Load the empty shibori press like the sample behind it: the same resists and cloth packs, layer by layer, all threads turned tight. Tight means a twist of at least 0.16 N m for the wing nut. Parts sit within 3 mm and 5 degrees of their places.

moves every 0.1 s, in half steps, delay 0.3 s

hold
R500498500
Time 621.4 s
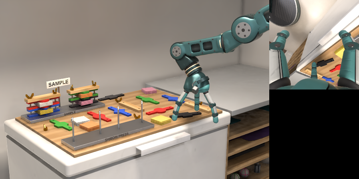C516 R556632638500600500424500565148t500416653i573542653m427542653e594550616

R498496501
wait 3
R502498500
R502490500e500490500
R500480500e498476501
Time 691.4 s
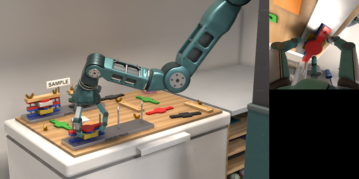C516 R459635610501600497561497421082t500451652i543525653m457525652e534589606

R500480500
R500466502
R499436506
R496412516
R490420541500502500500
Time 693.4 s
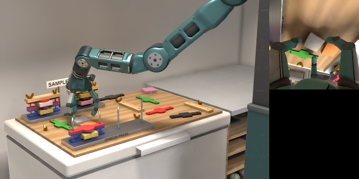C516 R447637658500600500552499415082t500451652i543525653m457525652e520576627

Rt500503500i498499500m502499500
R500504500i496498500m504498500
R498508500t500508499i489494498m511494498
R498510501t500502500i498499500m502499500
R498510501t500499500
R500510500
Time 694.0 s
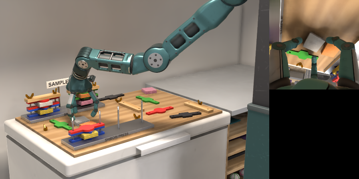C516 R447638658500600500552500415073t500455652i539522652m461522652e520576627

R502510500
R502512500
R502514500
R500512500
R500512500
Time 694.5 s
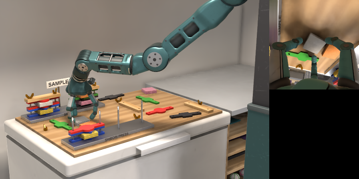C516 R447640658500600500552500415074t500454652i539522653m461522652e520576627

R498508500
hold
hold
Ri499500499m501500500
R502502500t500506495i494497492m505497493
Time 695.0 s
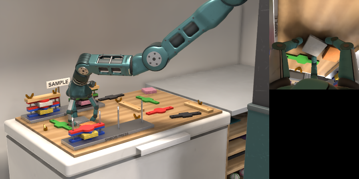C516 R447643658500600500552500415074t500454652i539523653m461522652e519575627

R502504500t500510490i490494486m510494486
R500506500t500510491i496498496m506497494
R500506500502500500500t500504502i496498504m505497504
R500504500t500505505i488493504m512493504
Rt500511503i479488497m520488498
Rt500512498i478488493m521488494
hold
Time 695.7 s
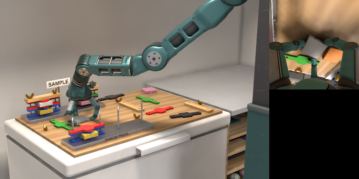C516 R447644658500600500552500415063t500463645i536521647m464521646e519575627

hold
R502490499m521489493
R504468493
R506426477
R512394451500496500500
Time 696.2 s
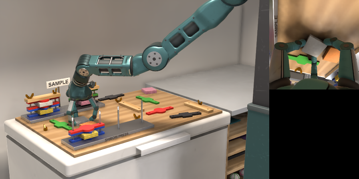C516 R447644658500600501552501415060t500465650i534520650m466520650e520576627

R520382414500492500500
R530390384498490500500
R534422364499490498500t500510497i478489493m521489493
R535462360499490498500i478489492m522489493
R530496374500490498500i478489492m522489493
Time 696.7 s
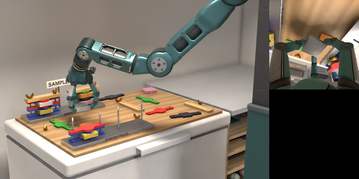C516 R449624648499600501554501416060t500465650i534520650m466520650e523580622

R525520395500492498500i478489492m522489493
R517544430499494498500i478489492m522489493
R511562463i478489493m522490493
R503554486i478489493m522490493
R500534498i478489493m522490493
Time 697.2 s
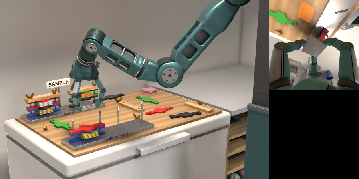C516 R458617613499600501562501421060t500465650i534520650m466520650e530586606

R500514502i478489493m522490493
Ri478489493m522490493
R500500500i478489492m522490492
Ri478489492m522490493
R500500500t500510498i478489492m522490493
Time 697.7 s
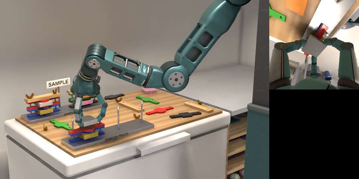C516 R459627611500600500562500422060t500465650i534520650m466520650e532588605

R500506500i478489492m522490493
R500514498500502502500i477489492m522490492
R500516498i477490492m522490493
R500516498i477490492m522490493
R500512500i477490492m522490493
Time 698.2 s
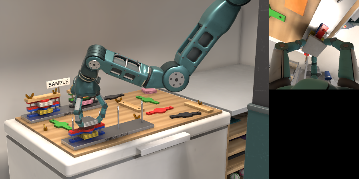C516 R458628611500600500562500422060t500464650i534520650m466520650e532588605

R500508500i477490492m523491493
Ri477490492m523491493
R500504500i477490492m523491493
Rt500509497i477490492m523491493
Ri477490492m523491493
R500500500i477490492m523491492
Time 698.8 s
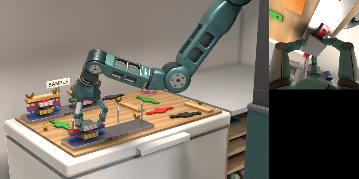C516 R458630610499600500562501421060t500465650i534520650m466520650e533588605

Ri477490492m523491492
Ri477490492m523491493
Ri477490492m523491493
Ri477490492m523491493
R500500500i477490492m523491493
Ri477490492m523491493
Ri477490492m523491493
Rt500508498i478491492m522491493
Rt500504499i489495497m511496497
Rt500500501i500500501m500500501
Rt500499502i501500502m499500502
Rt500498502i501501502m499501502
Rt500498501i501501501m499501501
Rt500497501i502501501m498501501
